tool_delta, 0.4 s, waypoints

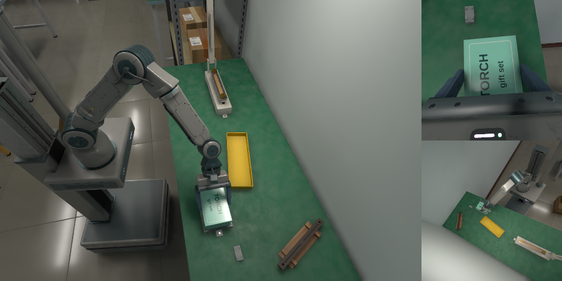R 16 824 330, 10 81 -58, -98 -4 -21, 100. Base. Camera 888, 0 79 61, 100 0 0

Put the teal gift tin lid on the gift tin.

R498500505500500500494 B500500500
